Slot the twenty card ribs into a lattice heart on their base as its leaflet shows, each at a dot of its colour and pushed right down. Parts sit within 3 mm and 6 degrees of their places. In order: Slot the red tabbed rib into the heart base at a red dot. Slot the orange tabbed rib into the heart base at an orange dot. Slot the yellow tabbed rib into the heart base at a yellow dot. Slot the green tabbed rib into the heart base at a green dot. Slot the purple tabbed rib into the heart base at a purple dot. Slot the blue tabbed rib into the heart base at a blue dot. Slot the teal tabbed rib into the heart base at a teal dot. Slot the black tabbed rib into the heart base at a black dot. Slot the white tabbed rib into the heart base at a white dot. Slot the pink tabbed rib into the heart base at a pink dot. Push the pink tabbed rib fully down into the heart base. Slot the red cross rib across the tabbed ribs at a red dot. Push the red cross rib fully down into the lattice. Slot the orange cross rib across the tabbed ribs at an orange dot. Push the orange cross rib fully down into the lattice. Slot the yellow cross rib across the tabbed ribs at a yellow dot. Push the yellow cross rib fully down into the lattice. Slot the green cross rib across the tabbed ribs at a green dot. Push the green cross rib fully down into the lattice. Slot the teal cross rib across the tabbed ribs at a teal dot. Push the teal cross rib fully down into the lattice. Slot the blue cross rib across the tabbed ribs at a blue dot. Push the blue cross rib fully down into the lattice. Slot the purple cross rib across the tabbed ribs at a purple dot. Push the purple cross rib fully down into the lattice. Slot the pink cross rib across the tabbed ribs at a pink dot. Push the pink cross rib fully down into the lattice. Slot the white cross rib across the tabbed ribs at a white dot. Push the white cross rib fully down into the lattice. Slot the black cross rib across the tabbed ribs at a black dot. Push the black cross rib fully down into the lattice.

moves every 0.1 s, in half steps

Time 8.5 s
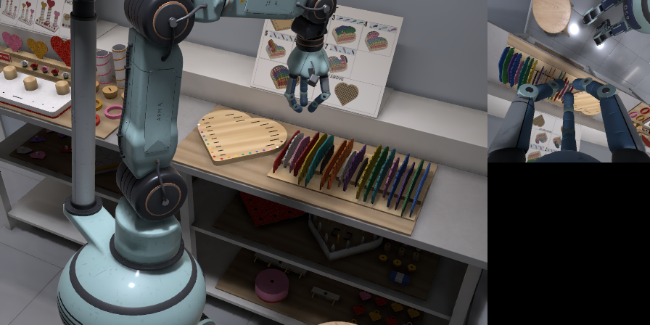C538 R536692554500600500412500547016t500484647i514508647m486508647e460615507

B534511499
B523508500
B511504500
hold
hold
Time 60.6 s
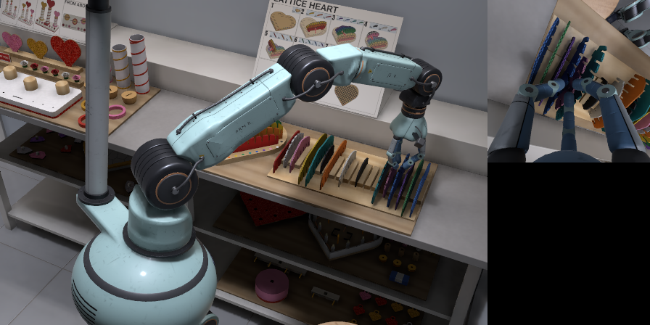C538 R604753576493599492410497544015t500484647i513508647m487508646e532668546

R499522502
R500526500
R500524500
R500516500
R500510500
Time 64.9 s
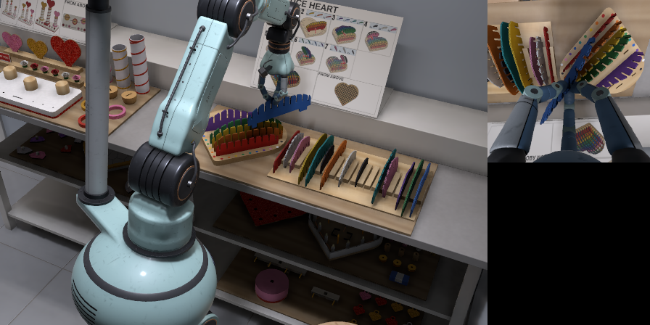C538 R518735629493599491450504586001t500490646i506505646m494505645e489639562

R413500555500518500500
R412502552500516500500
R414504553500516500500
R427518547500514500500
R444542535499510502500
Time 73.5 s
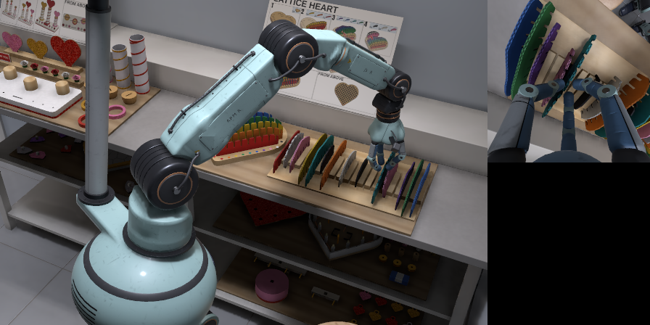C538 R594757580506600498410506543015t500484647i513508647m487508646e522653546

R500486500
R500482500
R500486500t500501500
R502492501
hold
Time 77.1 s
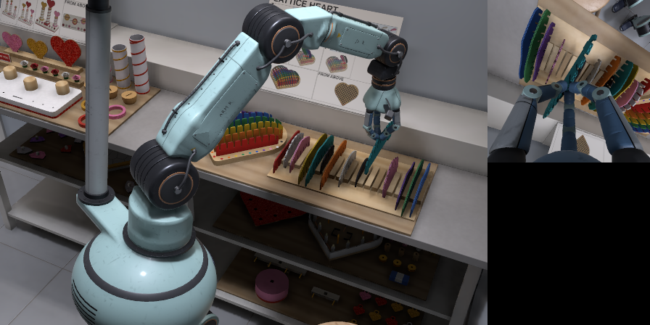C538 R586734585505600498413506550001t500489646i506505645m494505645e513642544

R409496555500520500500
R408500557500520500500
R408500557500520500500
R408500557499520502500
R407500555499520502500
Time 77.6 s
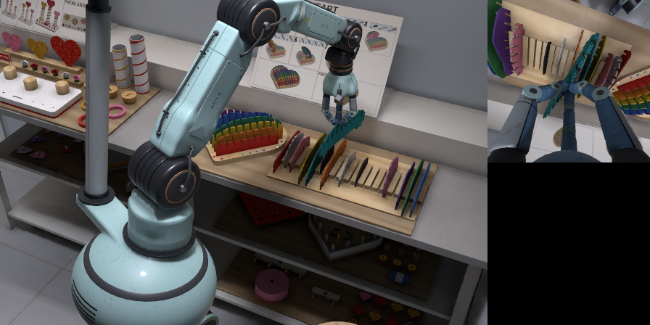C538 R561734600505600496425506565001t500489646i506505645m494505645e500635548

R406500557500520500500
R409500555500520500500
R411500554499520502500
R411500556499520502500
R409500555500520500500
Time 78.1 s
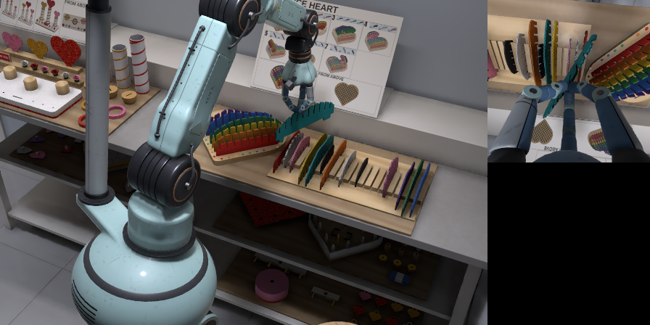C538 R537734614504600495437507578001t500489646i506505645m494505645e491633553

R409500555500520500500
R406500557500520500500
R408500557499520502500
R411500554499520502500
R409502555502520501500
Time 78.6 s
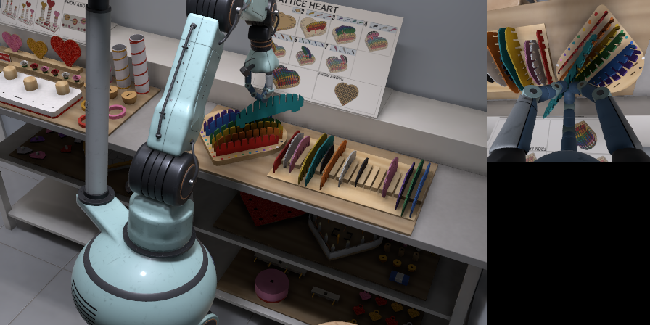C538 R510734630503600493455508589001t500489646i506505645m494505645e483635560

R411506554502520501500
R428526544499516502500
R444548535499512502500
R469562520
R491566507502502501500
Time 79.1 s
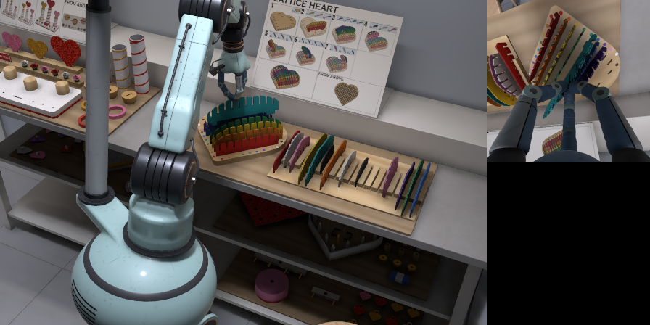C538 R492743641502600492467509594001t500489646i506505645m494505645e478641570

R500558500
R501544498
R500526500
R500512500
R501506498
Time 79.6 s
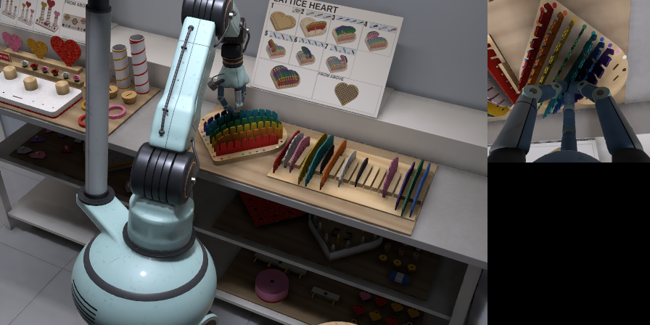C538 R491753641502600493467508594001t500489646i506505645m494505645e479644573

hold
R500500500
hold
hold
R502504501503502499500
R502506501
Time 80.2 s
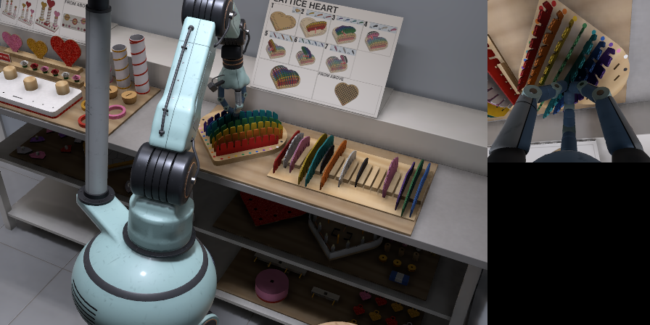C538 R492754641502600493468507594001t500489646i506505645m494505645e479644573

R500512500503502499500
R500516500
R500516500
R499512502
hold
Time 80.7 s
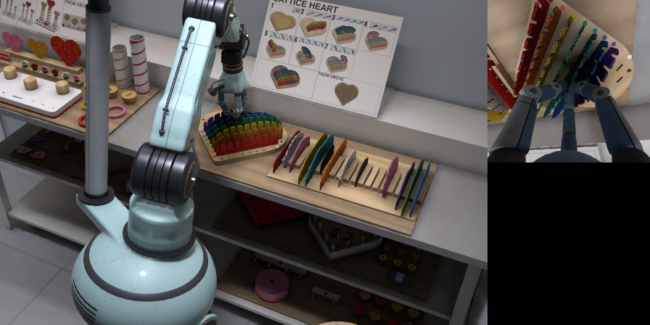C538 R492757641503600494469506595001t500489646i506504645m494505645e479645574

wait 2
Rt500505498i494496497m505496497
Rt500499500i499500500m501500500
Rt500498500i502501500m498501500
Rt500496500i504502500m497502500
hold
Ri502501500m498501500
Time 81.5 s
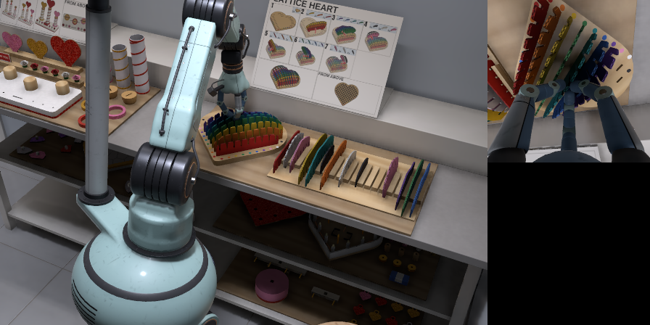C538 R492758641503600494469506595009t500485646i509506646m491506646e479645574

Rt500501500i503501500m497501500
Rt500501500i503501501m497501501
R500492500t500499500i503501501m497501501
R500478500
R515470493501494503500t500499500i502500500
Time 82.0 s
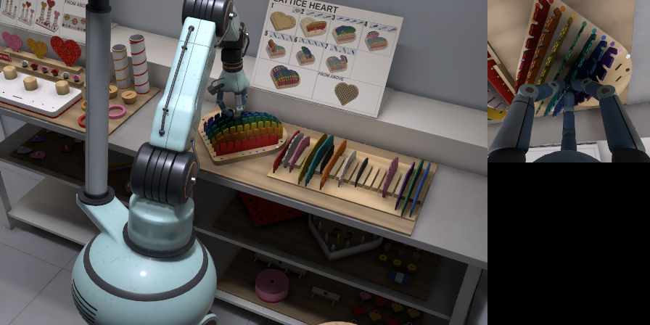C538 R492755641503600495469506595014t500484646i512508646m488508646e479644573

R542470479501486503500i501500500m499500500
R568478466502478505500
R585490457504472506500
R590498453504470506500
R593500452502470507500
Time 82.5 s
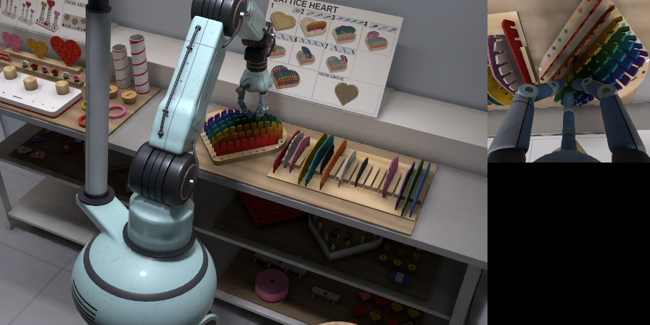C538 R508751633499600498452502588015t500484646i513508646m487508646e486640565

R592500453502470507500
R594500454502470507500
R593500452502470507500
R592500453502470507500
R592500453502470507500
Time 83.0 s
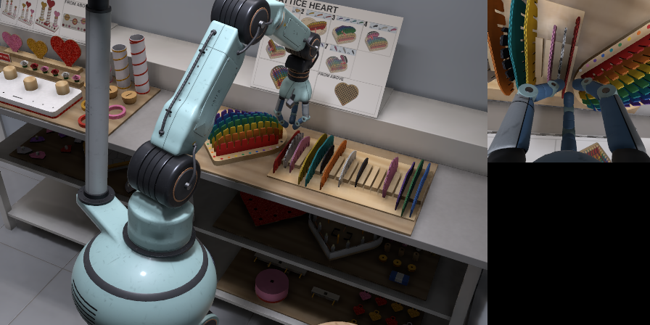C538 R533751620493600499429496570015t500484646i513508646m487508646e498642560

R592500455500470506500
R590500455500470506500
R584502459500472506500
R566508467499478504500
R539520481499488502500
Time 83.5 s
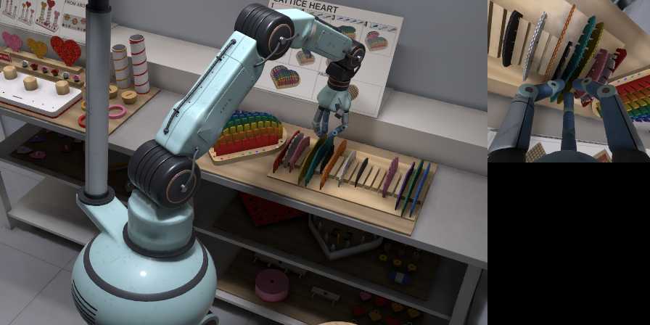C538 R558751608486599496412490547015t500484646i513508646m487508646e511650557

R515524493500494500500
R505518498
R500508500
hold
R500500500
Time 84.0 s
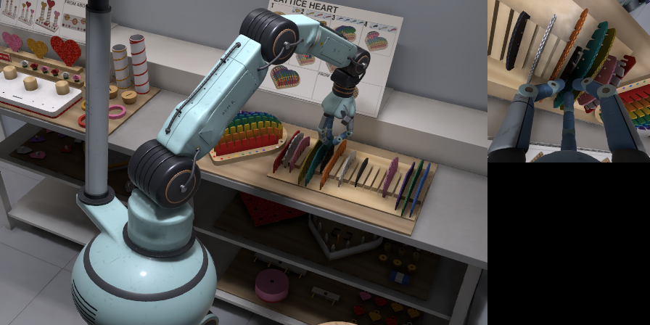C538 R560755607486599496411490545015t500484646i513508646m487508646e513652558

hold
hold
R497512501
R496522500
R494524500
R496520499
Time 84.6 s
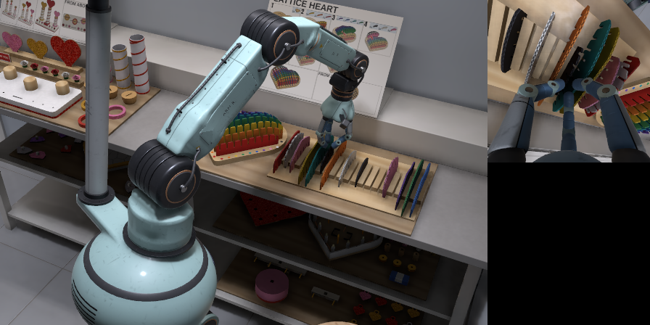C538 R560759607486599496411490545015t500484646i513508646m487508646e513653558

R496514500498500499500
R495508502
R497506503
R497508501
R503510499
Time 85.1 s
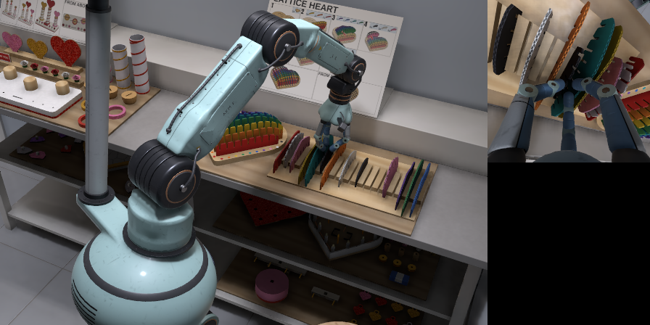C538 R559761607487599495411490545015t500484646i513507646m487507646e513654559

R503510499
R504508500i501502501
R505506498m499501501
hold
hold
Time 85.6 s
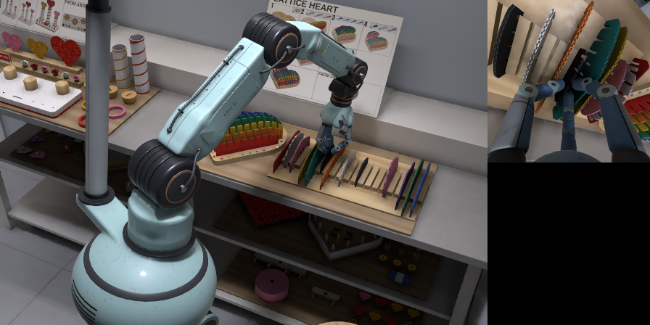C538 R560763607487599495411490545015t500484646i513507647m486508647e514656560

hold
Rt500504500i496498500m505497500
hold
Rt500504500i495497499m506497499
Rt500505500i495497499m506497499
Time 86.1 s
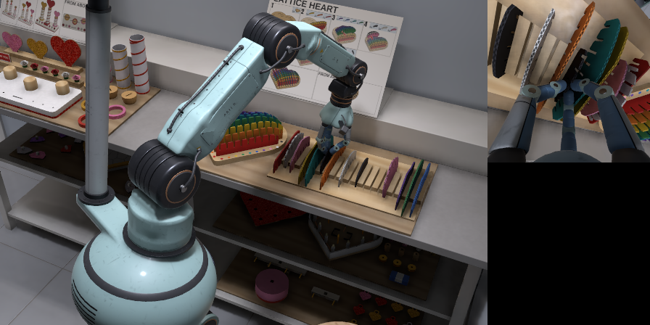C538 R560763607487599495411490545008t500487647i510506647m490506647e514656560

Rt500499500i495497500m501500500
Rt500502498i497498498m503497498
Rt500507496i492495495m508494495
Rt500512494i489493492m512492492
R500494500
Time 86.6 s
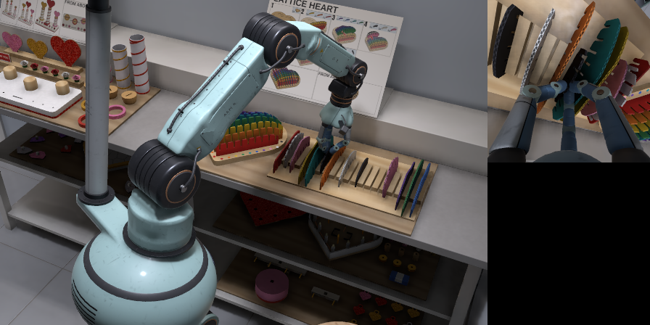C538 R560763607487599495411490545002t500489646i507504646m494504646e514655560

R500482500t500511495i490493493m511492493
R500460500
R500436500i490492493m510492493
R494420504500502500500i489493493m512492492
R482414513500506500500
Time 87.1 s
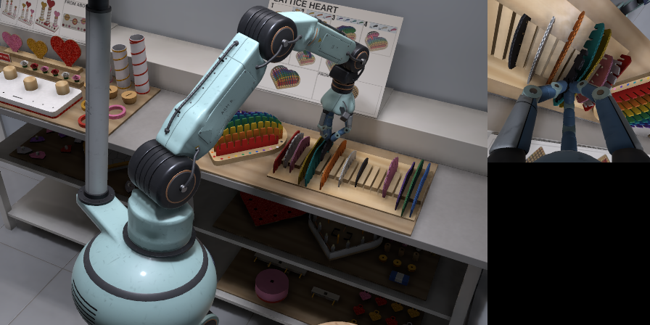C538 R560752607487599495411491545001t500489646i506504646m494504646e511650557

R463428529498510499500
R441458548498516499500
R426484560496522499500
R419496563497524497500
R419500563499522497500
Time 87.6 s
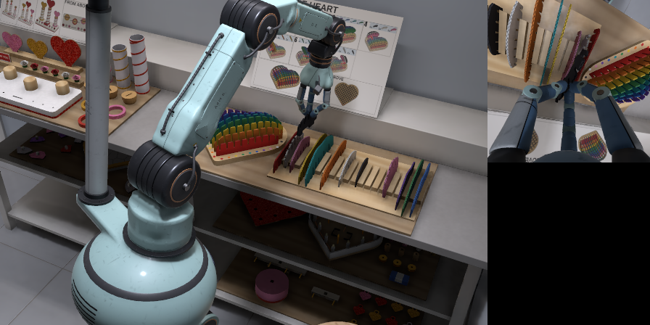C538 R543740620488599495420494559001t500489646i506504646m494504646e501644560

R420500564499522497500
R420500564497524497500
R420502564497524497500
R419502563498522499500
R420500564498522499500
